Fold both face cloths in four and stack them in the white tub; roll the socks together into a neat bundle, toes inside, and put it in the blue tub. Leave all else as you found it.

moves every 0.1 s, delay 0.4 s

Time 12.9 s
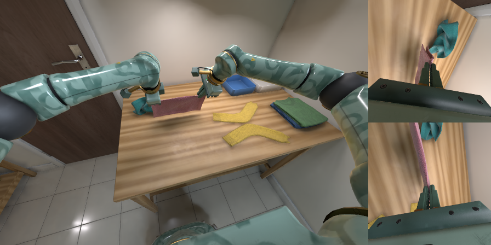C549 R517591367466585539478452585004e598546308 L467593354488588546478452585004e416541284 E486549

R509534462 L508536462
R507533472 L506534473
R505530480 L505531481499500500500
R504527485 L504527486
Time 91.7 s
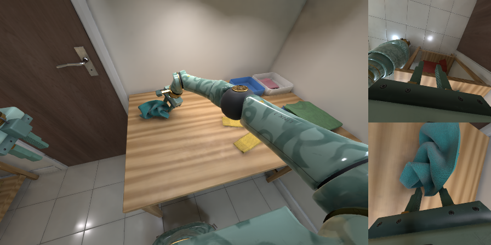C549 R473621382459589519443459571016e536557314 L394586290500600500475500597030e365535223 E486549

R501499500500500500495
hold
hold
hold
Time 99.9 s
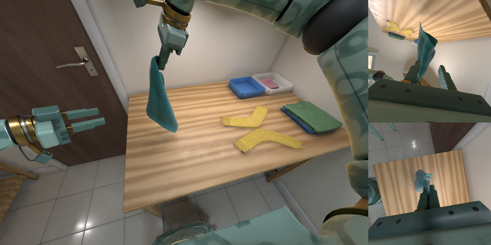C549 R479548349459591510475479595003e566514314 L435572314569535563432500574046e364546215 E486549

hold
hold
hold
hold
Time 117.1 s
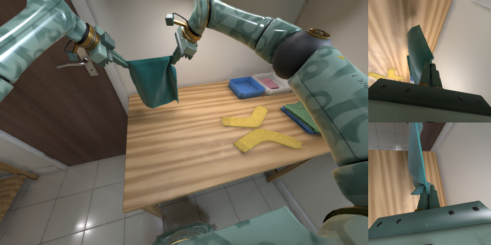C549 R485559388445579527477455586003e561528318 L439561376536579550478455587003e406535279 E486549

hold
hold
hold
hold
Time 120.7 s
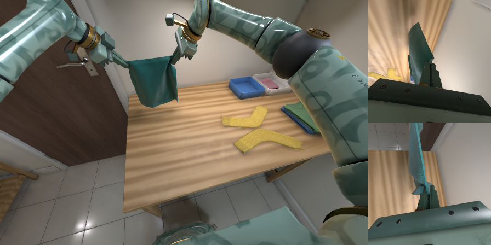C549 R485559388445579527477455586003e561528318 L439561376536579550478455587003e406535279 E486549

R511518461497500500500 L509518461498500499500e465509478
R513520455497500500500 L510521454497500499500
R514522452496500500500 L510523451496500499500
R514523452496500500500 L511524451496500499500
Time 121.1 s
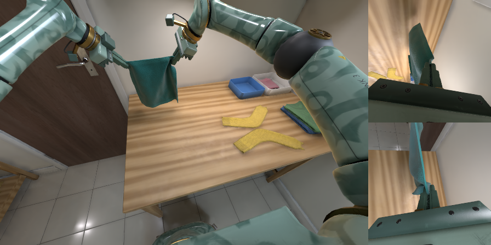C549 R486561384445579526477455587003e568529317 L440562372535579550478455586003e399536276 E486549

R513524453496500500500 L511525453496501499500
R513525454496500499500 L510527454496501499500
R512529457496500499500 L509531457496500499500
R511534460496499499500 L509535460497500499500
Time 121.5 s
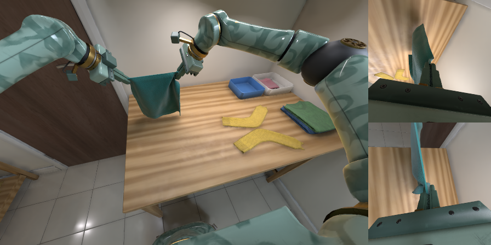C549 R492570366445580524477459588003e585533314 L445571354536580548476458588003e386541265 E486549

R510537463496499499500 L509538463497500499500
R510539464496500500500 L508539464496500499500
R510538465497500500500e513514492 L507538466
R509536468497500499500 L507537468497500500500
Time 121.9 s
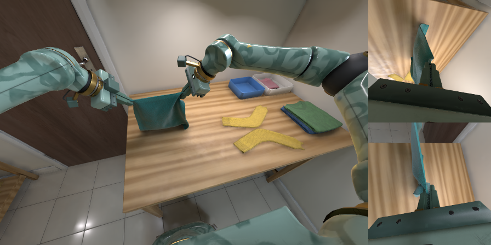C549 R497582347446582520477463590003e595538310 L449583335537582544476463590003e379547257 E486549

R508532472497500499500 L506534472497500500500
R507528477 L505530476497500499500
R506527479498500499500 L505528479
R506527479 L504527479498500500500
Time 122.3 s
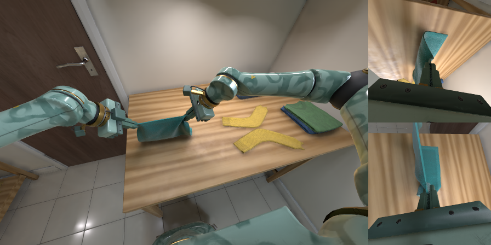C549 R500597334446583517476466591003e599543307 L453597322538583541476466591003e377553252 E486549

R506527480498500500500 L504528479498500500500
R506527480498500500500 L504527480
R506525481 L503525482498500500500
R505521484499500499500 L503522484e500508494
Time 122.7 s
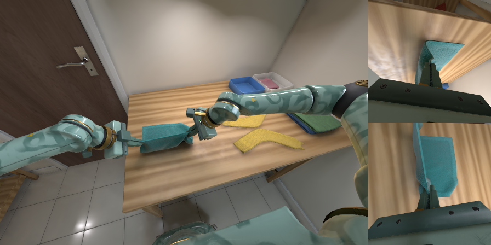C549 R503611323448584514476470592003e602551305 L456612310539584538476469592003e375561246 E486549

R503512491 L502513490
R502504497499500500500
R501501500
hold
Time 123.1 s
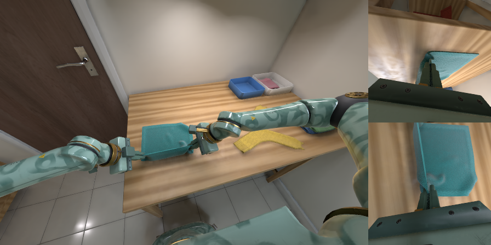C549 R505622314448584512476471593003e604557303 L458623302540584536476472593003e376566243 E486549

R501500500500500500537 L499500499499500500537
R501500500
hold
L500500500
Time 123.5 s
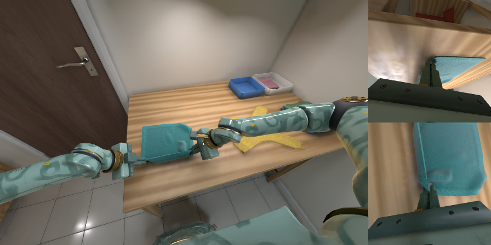C549 R506624313448584511476472593003e604558302 L458625301539584536476472593003e376567243 E486549

R501498500 L499498500
R508491501 L493491497
R515482503500500499500 L485482495
R517477508499501498500 L481477497498499503500
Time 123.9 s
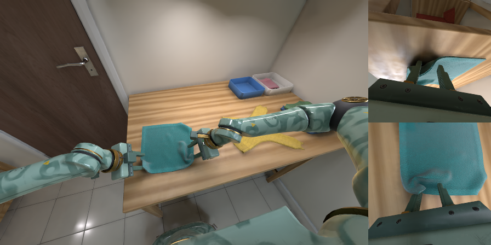C549 R506624313448584511476472593040e604558302 L458625301539585535476472593040e376567243 E486549

R513477515497501495500 L482478505494498506500
R499485526493501490500e480480519 L489486522487498512500
R484493534491501486500 L496495537482497518500
R477497537490502485500 L501498542481497519500
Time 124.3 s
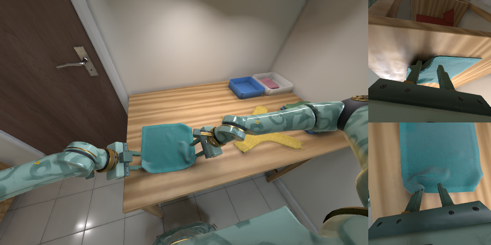C549 R510619314449585511476473593040e609553300 L454620300539585535476473593040e372561240 E486549

R478497533491502486500 L503497539483497518500
R482497524493501489500 L503496530486497515500
R487498517496501492500 L502497520490498511500
R493499509498501496500 L501499511
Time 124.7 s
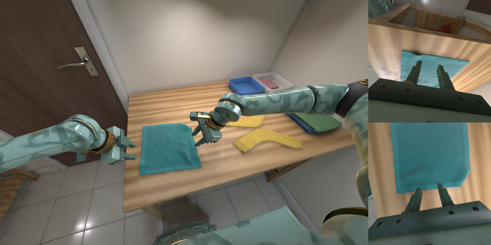C549 R508614326463593503474487596040e594545310 L450615310520596518476487596040e383552260 E486549

L500500503499500502500
hold
R501499500
R501501499 L501501499
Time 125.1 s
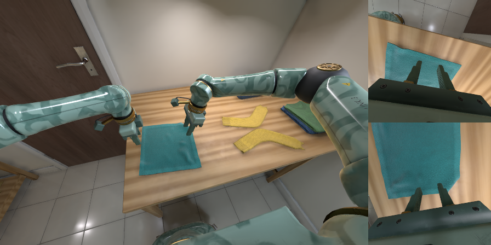C549 R501613335476597494475500597040e581543315 L450614322501600500474500597040e396547273 E486549

R503509494501502500500 L503508498501502500500
R505517489501504500500 L506517497501504500500
R506521487500504500500 L508522496501505500500
R506522486500505500500 L507523496501505500500
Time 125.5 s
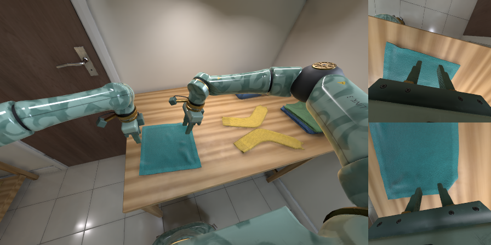C549 R501613336477597494475500597040e580543316 L450615323500600499474501597040e398547274 E486549

R506521487500505500500 L506521496501505499500
R505517489500504500500 L506518497501504499500
R503511493 L504511498500503500500
R501505497 L501505499
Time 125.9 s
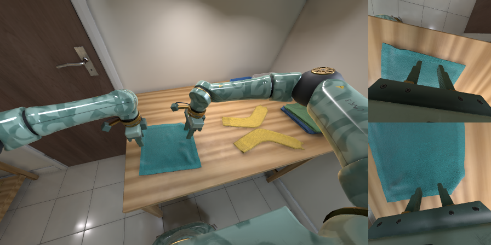C549 R503620332477597495480500598040e583548315 L453622321500600500480500598040e399553274 E486549

R501503499 L500502500
R501503499 L500502500
R501503499500500500500
hold
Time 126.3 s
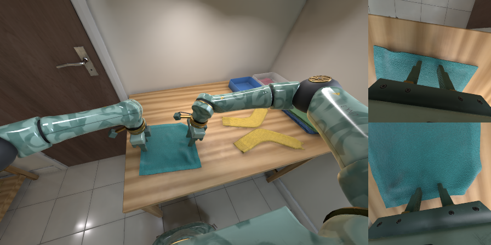C549 R504627328476597497485500599040e584551314 L455629320500600500486500599040e400557274 E486549

hold
L500502499
hold
R501502499
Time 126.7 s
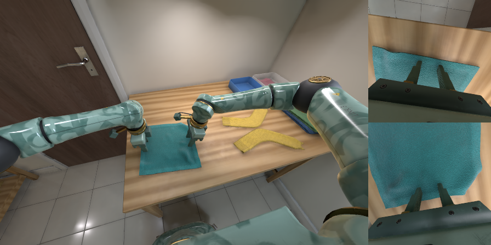C549 R504627328476597497485499599040e584551314 L455629321500600500486500599040e401557275 E486549

L500502500
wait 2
R501503499500500499490 L500502500500500500490
R501503499500500499490 L500502499500500500490
R500502499499500500490 L500503499501500500490
R500502500499500500490 L500503500500500500490
R501502500500500500490 L500502500500499500490
R501503500500500500490 L499502500500499500490
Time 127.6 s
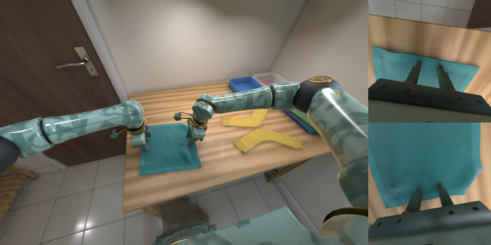C549 R504627328476597497485499599030e584551314 L455629321500600500486500599030e401557275 E486549

R500503500500500500492 L499503500500500500492
R500502500500500499494 L499503500500500500495
hold
hold
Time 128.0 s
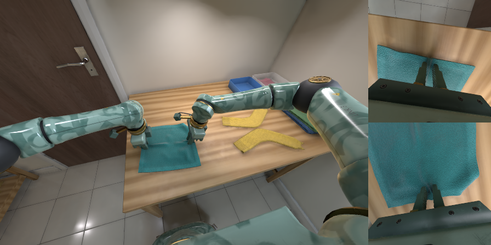C549 R504627328476597497485499599011e584551314 L455629321500600501485499599011e401557275 E486549

R500503499 L499502500
hold
R500502500499500500490 L499503500500500500490
hold
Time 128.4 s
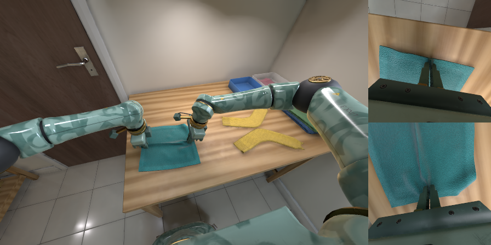C549 R504627328477597497485499599005e584551314 L455629320500600501485499599005e400557275 E486549

R501503500
hold
hold
hold
hold
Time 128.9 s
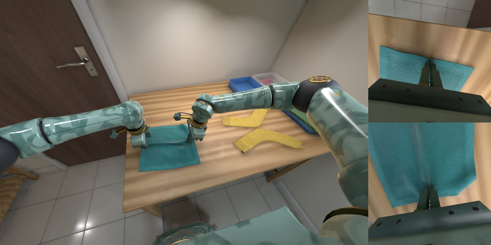C549 R504627328476597497485500599004e584551314 L455629320500600501485499599004e400557275 E486549

hold
R502491506502499500500 L501490506502500501500
R503478513504499501500 L503477512504499501500
R504465519506499501500 L505464517506499501500
R505458522507498501500 L506457519507499501500
R506456524508498501500 L506455521507499502500
R506458526508498501500 L506457523508498502500
R507462531509498502500 L507461527509498502500
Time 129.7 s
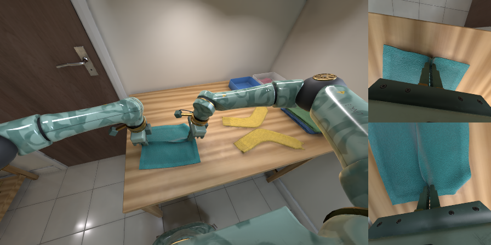C549 R505620331475597500484496599004e587546313 L456623324499600505484495599004e401552276 E486549

R508467535510498502500 L509465531510498502500
R509472540512498502500 L510470535512497503500
R510475544513497503500 L511474538513497503500
R510476544513497503500 L511476538513497502500
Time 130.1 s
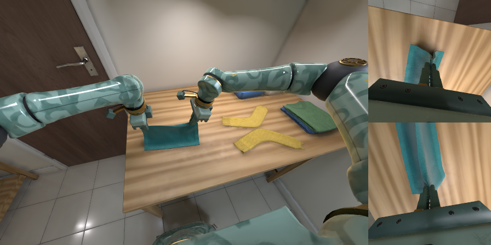C549 R508602343474596511482484597004e590537312 L458604334497599516482484597004e405542279 E486549

R510478541512497502500 L511478537512497502500
R508482534510498502500 L509481531511498502500
R506486525508498502500 L506486522509498502500
R503492513 L503492511
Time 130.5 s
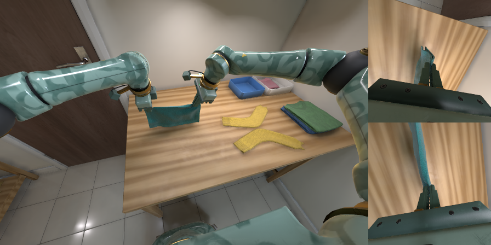C549 R512590360469592526479467592004e592534311 L463592349492595531480468592004e415537283 E486549

R500497504502500500500
R499499500 L500500500
hold
L500500499501500500500
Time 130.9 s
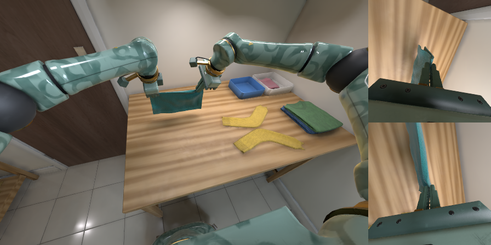C549 R515583373466587535477456587004e592533311 L466585361488590542478456587004e421536285 E486549

hold
hold
hold
hold
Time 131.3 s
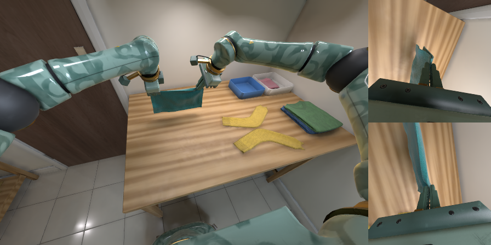C549 R515583374466587536477455586004e592533311 L466585362488589544478455586004e421536285 E486549

hold
hold
hold
hold
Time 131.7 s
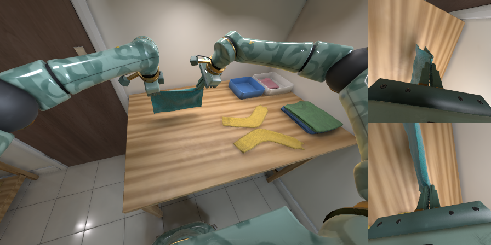C549 R515583374466587536477455586004e592533311 L466585362488589544478454586004e421536285 E486549

hold
hold
hold
hold
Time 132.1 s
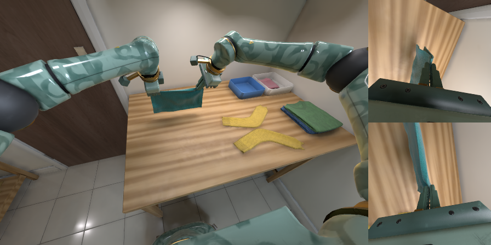C549 R515583374466587536477455586004e592533311 L466585362488589544478454586004e421536285 E486549

R502509489502500501500 L503509490502500500500
R505519478503500501500 L506519479503500500500
R508525468504500501500 L508526469503500501500
R510527462503500501500 L510528462503500501500
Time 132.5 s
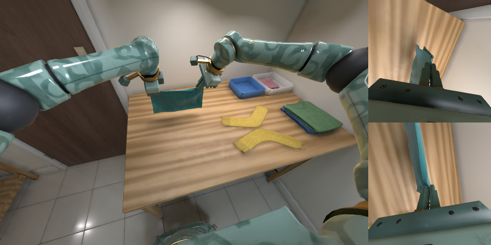C549 R515583374466587536477455586004e592533311 L466585362488589544478454586004e421536285 E486549

R511526456e525508484 L511527457
R511521454 L511523455
R511522454500499500500 L511523454
R511526456 L510526456
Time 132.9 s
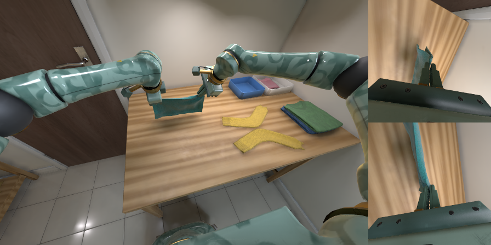C549 R517591364465584540478451584004e601538306 L469593352488587548478451584004e415540284 E486549

R510529461 L510530462
R509532467 L508532467
R507531475 L506532475
R505529481 L505530482
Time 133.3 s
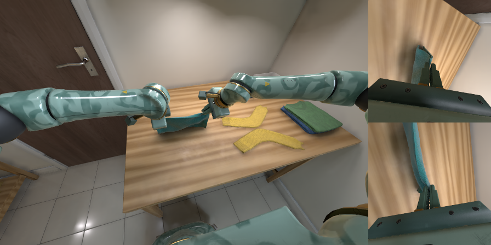C549 R522602345464584541478450584004e610542300 L474604333488586549478449583004e413543283 E486549

R503527485 L504527486
R502522489 L503522489e505512500
R502513494 L501513494
R501504498 L500504498
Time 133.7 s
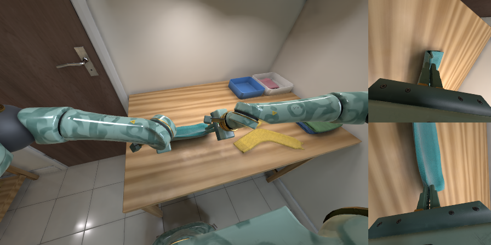C549 R526616332464584541478450584004e613549296 L477618320488586549478450584004e415551283 E486549

hold
hold
hold
R500499500500500500540 L500499500500500500526
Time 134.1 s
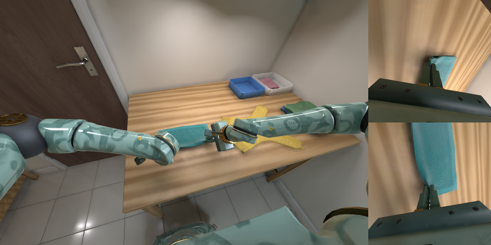C549 R527623328464584541478450584004e613552295 L478626316488586549478450584004e416554283 E486549

R500499499500500500540
R500500499501500500540
R500500500501500500514
hold
R501502497499500500500
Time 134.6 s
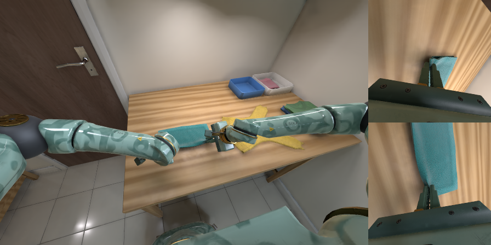C549 R527623329464584541478450584028e613552296 L478626316488587549478450584030e416554283 E486549

R501496496496501499500e499492503 L500493497497500500500
R501484492490502498500 L500480492491499498500
R493476495487508499500 L491472488489499497500
R480478501488518500500 L475471487492500498500
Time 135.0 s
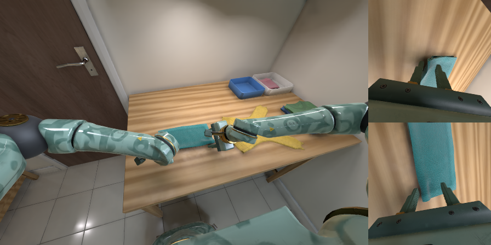C549 R526623329464584542478449583055e613552295 L478626316488586549478450584030e416554283 E486549

R469483508490527501500 L461473487496500499500
R463487512492532501500 L453475486
R462488512493533502500 L450475486
R462488511494534502500 L450476486
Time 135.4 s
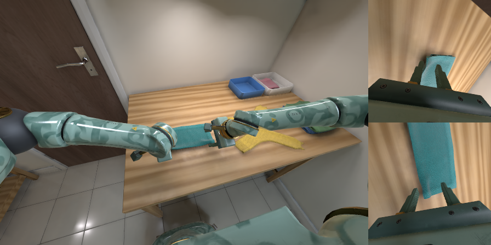C549 R526617327467588533482460590056e612547298 L477619313489591540477459588030e413548282 E486549

R463491509494533502500e448498520 L449477485498500500500
R464494505494531502500 L447478485496500500500
R465497500495528502500 L445479483493500499500
R467501495495526502500 L443481482489500498500
